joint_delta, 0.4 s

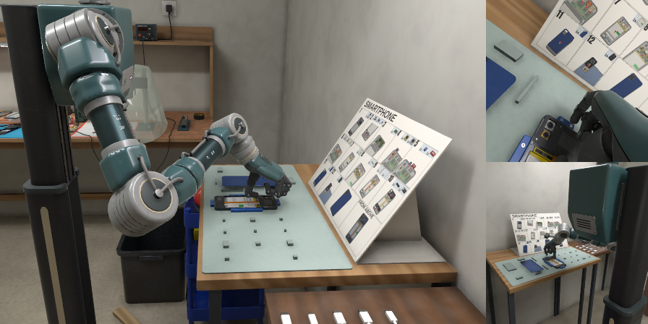R joints 24 33 -53 119 9 -82 60, 460 -43 868, 0 6 -100, 100 0 0, 29, tips 16 17 107, 16 77 108, 6 43 74, -10 40 66, -21 39 59. Torso joints 765. Base. Camera 308 -979 1306, 9 94 -33, 100 -8 2

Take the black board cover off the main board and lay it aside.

R490493496490477504515501t500500500i499500500m500500499r500500500l500500499
